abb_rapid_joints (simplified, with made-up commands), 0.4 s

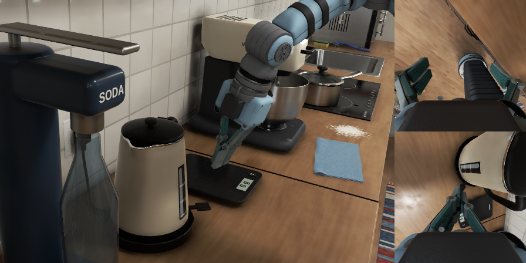R joints -26 120 101 100 -50 -12, 390 -489 176, 21 -17 -96, 50 -83 25, 0. L joints 68 0 46 0 -114 0, 552 212 149, 0 0 -100, 0 -100 0, 120. Torso joints 429. Camera 698 174 531, -33 -86 -39, -94 33 7
T_ROB_R: MoveAbsJ [-25.5,120.4,100.8,99.9,-50.1,-12.2], v10, fine, tool0;
T_ROB_R: g_MoveTo 0.0;
T_ROB_L: MoveAbsJ [68.5,0.0,45.9,0.0,-114.4,0.0], v10, fine, tool0;
T_ROB_L: g_MoveTo 120.0;
Set_torso [428.8];

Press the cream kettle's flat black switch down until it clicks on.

T_ROB_R: MoveAbsJ [-32.0,113.2,100.9,83.3,-41.5,-12.9], v200, fine, tool0;
